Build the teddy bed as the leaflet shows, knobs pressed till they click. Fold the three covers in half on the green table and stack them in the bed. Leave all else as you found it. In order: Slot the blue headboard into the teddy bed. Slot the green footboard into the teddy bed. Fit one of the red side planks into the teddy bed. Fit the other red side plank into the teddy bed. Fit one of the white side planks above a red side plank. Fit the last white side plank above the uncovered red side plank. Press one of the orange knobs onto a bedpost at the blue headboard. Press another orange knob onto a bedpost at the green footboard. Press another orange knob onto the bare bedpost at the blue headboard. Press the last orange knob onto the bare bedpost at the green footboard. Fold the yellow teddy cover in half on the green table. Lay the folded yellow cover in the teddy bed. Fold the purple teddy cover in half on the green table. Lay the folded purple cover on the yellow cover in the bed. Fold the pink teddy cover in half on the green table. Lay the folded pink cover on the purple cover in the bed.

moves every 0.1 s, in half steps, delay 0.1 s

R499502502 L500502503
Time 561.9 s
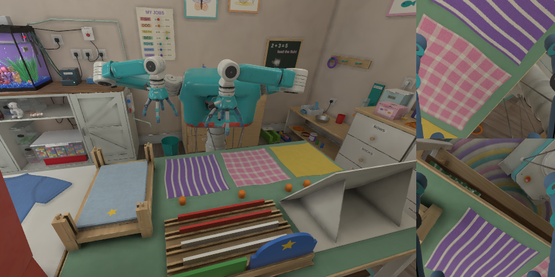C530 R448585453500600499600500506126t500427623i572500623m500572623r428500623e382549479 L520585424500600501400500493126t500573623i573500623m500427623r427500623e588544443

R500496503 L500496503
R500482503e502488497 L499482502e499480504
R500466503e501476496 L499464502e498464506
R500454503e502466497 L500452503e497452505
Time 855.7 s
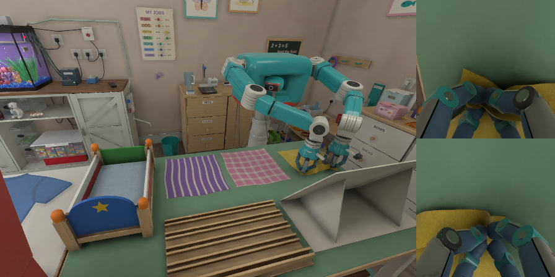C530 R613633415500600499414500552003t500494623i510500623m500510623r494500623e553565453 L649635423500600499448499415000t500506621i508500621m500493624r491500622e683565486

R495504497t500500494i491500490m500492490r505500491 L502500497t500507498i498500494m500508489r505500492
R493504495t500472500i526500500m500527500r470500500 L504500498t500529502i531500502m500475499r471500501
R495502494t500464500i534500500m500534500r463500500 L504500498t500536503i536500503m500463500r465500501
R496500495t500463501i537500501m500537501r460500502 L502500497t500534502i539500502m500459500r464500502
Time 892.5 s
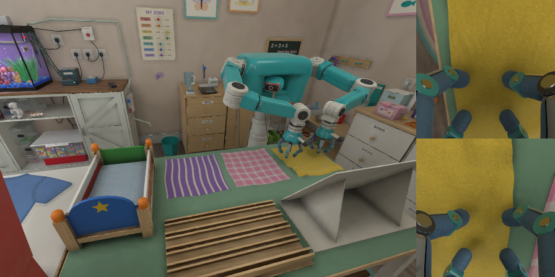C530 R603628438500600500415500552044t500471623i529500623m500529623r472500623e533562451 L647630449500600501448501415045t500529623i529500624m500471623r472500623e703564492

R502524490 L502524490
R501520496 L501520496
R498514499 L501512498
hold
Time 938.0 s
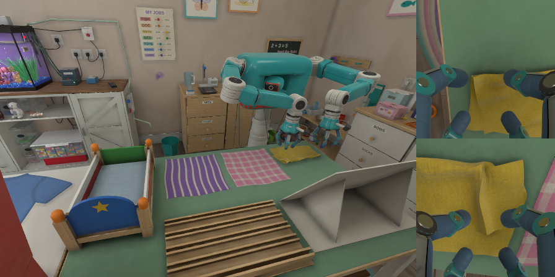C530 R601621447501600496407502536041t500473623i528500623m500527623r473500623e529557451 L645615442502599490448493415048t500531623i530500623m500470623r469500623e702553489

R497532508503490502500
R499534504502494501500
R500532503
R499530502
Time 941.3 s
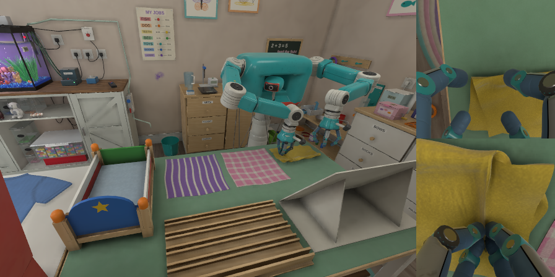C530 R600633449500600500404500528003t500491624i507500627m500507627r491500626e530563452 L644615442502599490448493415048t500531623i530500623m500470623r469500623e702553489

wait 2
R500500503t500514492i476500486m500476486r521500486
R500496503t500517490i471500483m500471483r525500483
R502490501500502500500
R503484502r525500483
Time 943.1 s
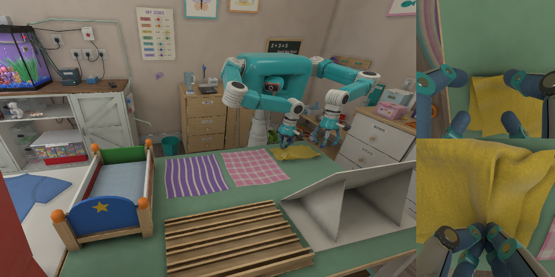C530 R603627456500600500410500543001t500491624i506500628m500506628r491500626e531561451 L644615442502599490448493415048t500531623i530500623m500470623r469500623e702553489

R503506517500508500500
R503510517500508500500
R501510516500508500500
R501510513500506500500
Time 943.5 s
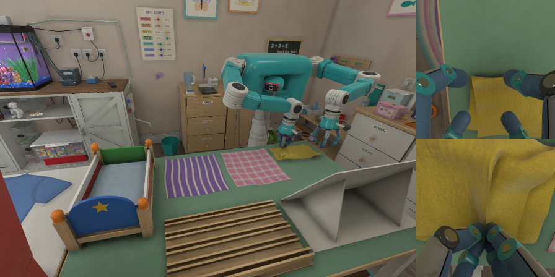C530 R604629459500600500413500549002t500491624i506500628m500506628r491500626e532563451 L645615442502599490448493415048t500531623i530500623m500470623r469500623e702553489

R500508510500504500500
R500506507
R499504504500502500500
hold
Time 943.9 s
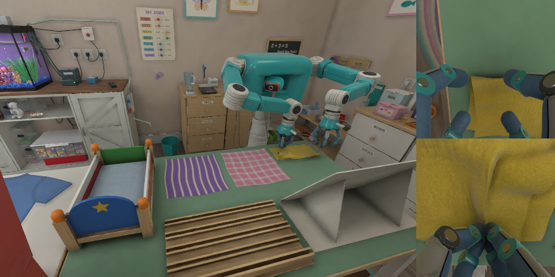C530 R604630461500600500414500552002t500491624i506500628m500506628r491500626e532564452 L644615442502599490448493415048t500531623i530500623m500470623r469500623e702553489

hold
R500506500
R498512499
R496516499
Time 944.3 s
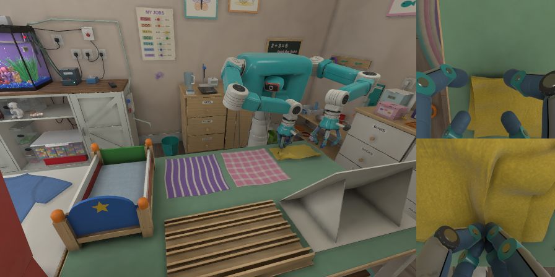C530 R604631461500600500415500552002t500491624i506500628m500506628r491500626e532564452 L644615442502599490448493415048t500531623i530500623m500470623r469500623e702553489

R496514499t500516490m500472482
R496510499t500508494i483500489m500483489r515500489
R493506500t500491498i506500496m500507496r495500496
R491504499499500502500t500480499i525500498m500522496r481500498
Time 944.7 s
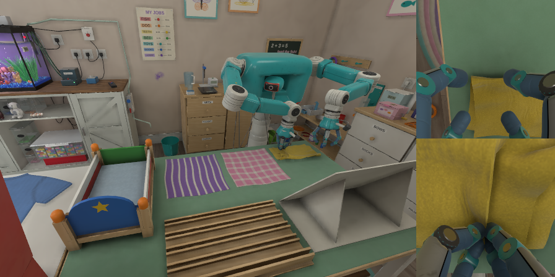C530 R603633461501600500415500552002t500491624i506500627m500506627r490500625e532565452 L645615443502599490448492415048t500531623i530500623m500470623r469500623e702553489

R491502499t500479500i525500496m500526496r479500499
R493500500t500484500m500524497r480500500
R494502501t500494500i510500498m500512499r491500500
R496502502t500499500m500504500
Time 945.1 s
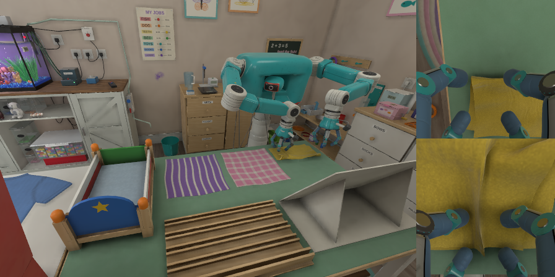C530 R601633460500600500415500552046t500470623i529500623m500529622r471500623e531565452 L645615442502599490448493415048t500531623i530500623m500470623r469500623e702553489

Ri501500500m500500501
hold
hold
R500492500
R500482500
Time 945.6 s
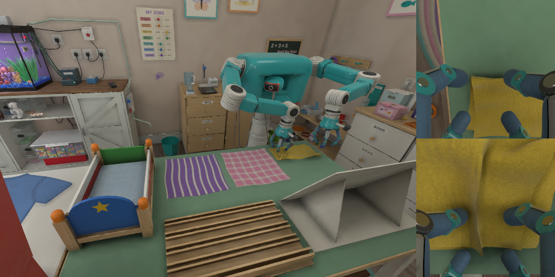C530 R601633460500600500415500552048t500469623i531500623m500531623r469500623e530565452 L644615442502599490448493415048t500531623i530500623m500470623r469500623e702553489

R501472498
R501466498
R502464494
R500466490498500499500
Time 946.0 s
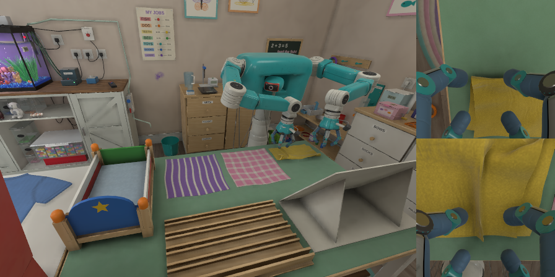C530 R601626460500600500415500552048t500469623i531500623m500531623r469500623e530562451 L645615442502599490448493415048t500531623i530500623m500470623r469500623e702553489

R502470484497500498500
R502472477496500499500
R503474468496500499500
R503478461
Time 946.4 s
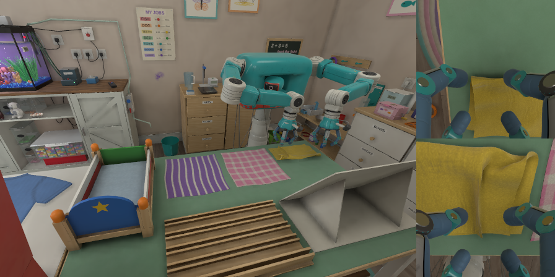C530 R602619455501600497415502552048t500469623i531500623m500531623r469500623e529557451 L645615442502599490448493415048t500531623i530500623m500470623r469500623e702553489

R502482452496500499500
R502484448
R502488448496500499500
R502494452
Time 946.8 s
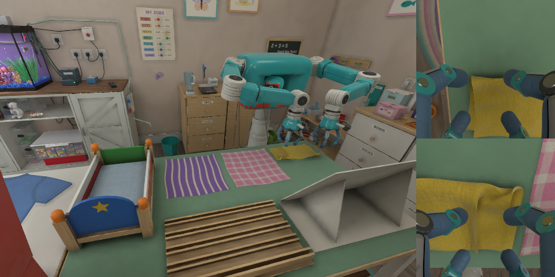C530 R602615444501600495415504552048t500469623i531500623m500531623r469500623e529554450 L644615442502599490448493415048t500531623i530500623m500470623r469500623e702553489

R503498461497500498500
R504500473
R502500487
R500500497
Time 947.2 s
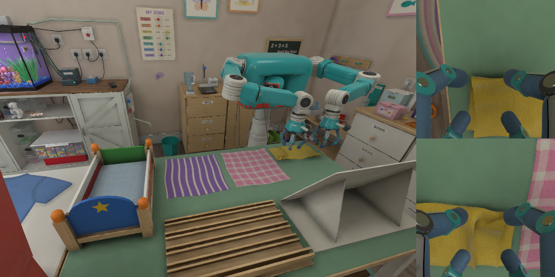C530 R603614436502600494415505552048t500469623i531500623m500531623r469500623e530554450 L644615442502599490448493415048t500531623i530500623m500470623r469500623e702553489

hold
hold
R498506503t500503500i497500500m500497500r503500500 L498506503t500497500i497500500m500503500r503500500
R494512505502500501500t500503499i496500499m500495499r505500499 L495512507503500500500t500498500
R491520506503502502500t500503500i498500500m500497500r503500500 L495520511504502501500t500495499i491500498m500509498r509500498
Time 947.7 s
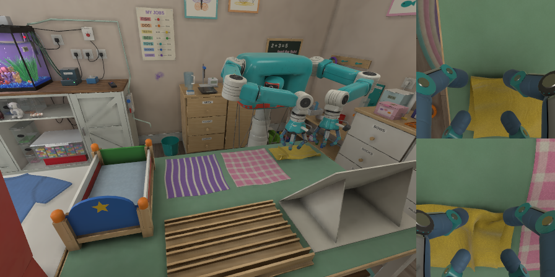C530 R602615436502600494415505552045t500471623i530500623m500529623r470500623e530554450 L644615443502600490448493415045t500529623i529500623m500471623r470500623e702554489

R490524507t500502499i497500499m500496499r504500499 L494526513506502502500t500500501i499500500m500501500r501500500
R489530509504502501500t500506499i492500498m500492498r508500498 L494530513506502502500t500496499i495500499m500505499r505500499
R489534509506504502500t500501500i499500500m500499500r502500500 L494534513507502500500t500500501i502500501m500497501r498500501
R491534506t500503499i495500499m500495499r505500499 L495536511509502501500i502500501m500498501
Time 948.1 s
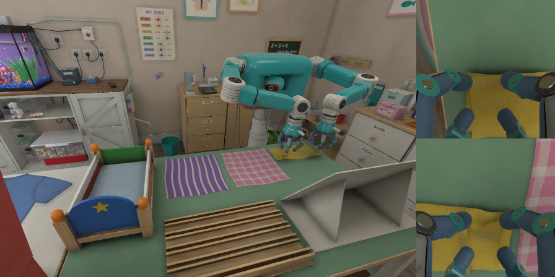C530 R600620438501600497415502553035t500475622i524500622m500523622r476500622e529556451 L643621445501600495446496416038t500527622i525500622m500475622r475500622e701557489

R494534505504502501500t500497501i504500501m500504501r496500501 L495536507509502501500
R498534503504502501500i503500501m500504501r496500501 L498536503504502501500
R499536502 L498536503
R499534502i502500501 L500534503
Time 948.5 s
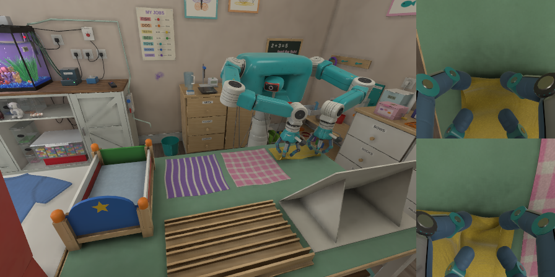C530 R599628438500600500416500555039t500474623i526500622m500526622r475500623e529560451 L642629447500600500445500416041t500527623i527500623m500473623r473500623e699561489

R499528502 L500528500500500500500
R499520502 L499522502
R500516503 L499516502
L499508502
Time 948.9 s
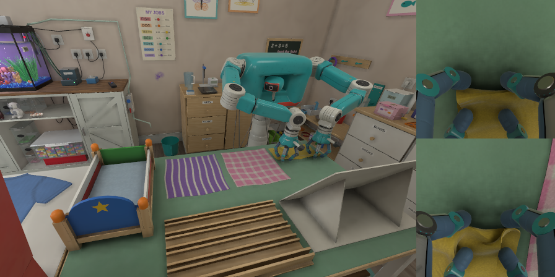C530 R599633438500600500416500555041t500473623i527500623m500527623r473500623e529564452 L642634447500600500445501416041t500527623i527500623m500473623r473500623e698565490

hold
R500500500
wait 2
L502502501
hold
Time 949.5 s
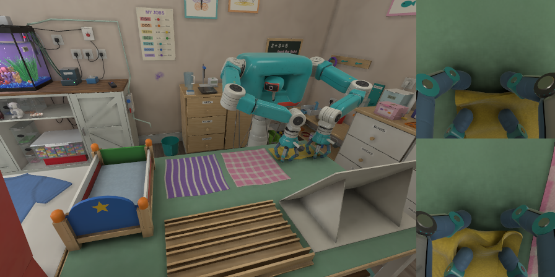C530 R599634438500600500416500555041t500473623i527500623m500527623r473500623e530564452 L642635447500600500445500416041t500527623i527500623m500473623r473500623e697565490

L502502501
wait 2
Rt500504500i496500500m500497500r504500500 Lt500495500i496500500m500504500r503500500
Ri495500500m500496500 Lm500505500r504500500
Rt500505500m500496500r504500500 Lt500494500i495500500
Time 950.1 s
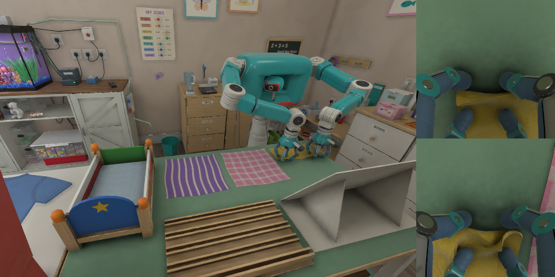C530 R599633438500600500416500555038t500475623i526500623m500526623r474500623e530564452 L642635446500600500445500416037t500525623i526500623m500474623r474500623e698565490

Rt500505500i495500500m500496500r505500500 Lt500494500i495500500m500505500r504500500
Ri495500500m500496500 Lt500495500i495500500m500505500r504500500
Rt500505500i495500500m500496500r505500500 Lt500495500i495500500m500505500r504500500
Rt500505500i495500500m500496500r505500500 Lt500495500i495500500m500505500r504500500
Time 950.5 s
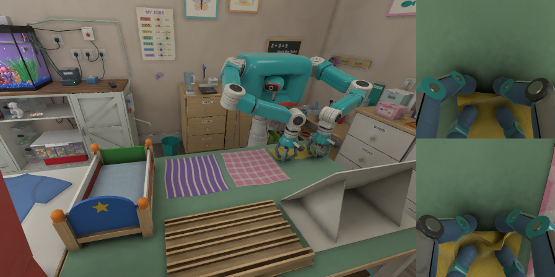C530 R599633438500600500416500555027t500481623i520500623m500521623r480500623e530564452 L642635446500600500445500416024t500518623i520500623m500481623r479500623e698565490

Ri495500500m500495500r505500500 Lt500495500i495500500m500505500r504500500
Rt500505500i495500500r505500500 Lt500495500i495500500m500505500r504500500
Rt500505500i495500500m500495500r505500500 L499502502t500495500i495500500m500505500r504500500
Rt500505500i495500500m500495500r505500500 Lt500494500i495500500m500505500r504500500
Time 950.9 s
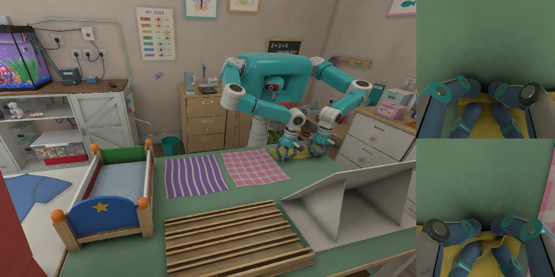C530 R599633438500600500416500555018t500486623i515500623m500517623r484500623e530564452 L642635446500600500445500416014t500512623i515500623m500485623r483500623e698565490

Rt500505500i495500500m500495500r505500500 Lt500494500i495500500m500506500r504500500
Rt500505500i494500500m500495500r506500500 Lt500494500i494500500m500506500r505500500
Rt500505500i494500500m500494500r506500500 Lt500494499i494500499m500506499r505500500
Rt500505500i493500499m500494500r507500499 Lt500494499i493500499m500508499r505500500
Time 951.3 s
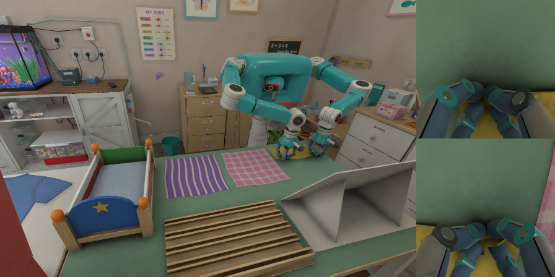C530 R599633438500600500416500555008t500491624i511500624m500513624r488500624e530564452 L642635446500600500445500416004t500506624i511500624m500489625r487500623e697565490

Rt500506499i492500499m500493499r508500498 Lt500493499m500509499r506500500
Rt500507499i491500501m500492499r504500498 Li497500498m500506499r507500499
Rt500503498i490500500m500496498 Lt500497498i497500498m500504497r509500498
Rt500506497i489500497m500492496r509500496 Lt500493496i491500496m500510495r508500496
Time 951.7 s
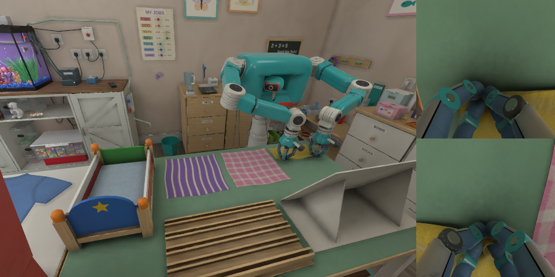C530 R599633438500600500416500555006t500492626i508500628m500511626r489500626e530564452 L642635446500600500445500416001t500505626i511500625m500490626r487500626e697565490

Rt500510495i485500491m500486493r515500493 Lt500489494i485500493m500516492r513500493
Rt500512494i482500489m500483492r518500492 Lt500488493i483500492m500518491r516500491
R500504503m500484492 L499504502
Ri483500490r517500491
